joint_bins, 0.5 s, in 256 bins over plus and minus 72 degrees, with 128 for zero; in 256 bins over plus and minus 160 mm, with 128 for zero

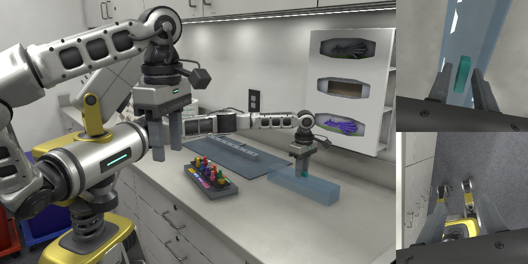R joints 151 27 -114 83 141 -105 52, 370 -135 406, 0 0 -100, 0 -100 0, 47. L joints 84 58 -77 40 82 -92 -43, 488 577 75, 0 0 -100, -41 -91 0, 29. Torso joints 447. Base. Camera 677 -579 610, -46 83 -31, 88 47 -4

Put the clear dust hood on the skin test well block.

128 128 128 128 128 128 128 108 130 128 128 128 127 126 128 1 128 128 128 128
